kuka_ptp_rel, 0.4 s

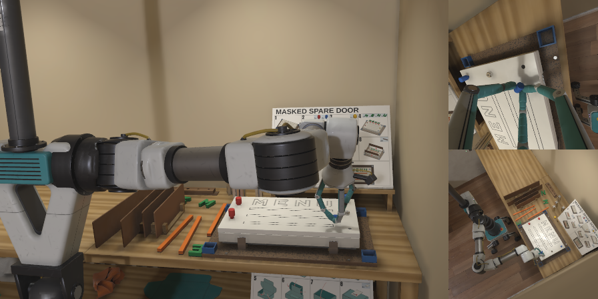R joints 76 116 -77 114 99 -61 -137, 379 -656 107, 40 5 -91, -66 71 -25, 8, tips 0 -22 199, 4 2 200, -5 1 200. Torso joints 315. Base. Camera -780 -635 609, 94 23 -25, 22 -97 -6

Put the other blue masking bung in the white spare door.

PTP_REL {A1 -8.33, A2 -4.08, A3 3.59, A4 9.29, A5 -25.90, A6 -11.12, A7 3.69}
GRIP(10.2)
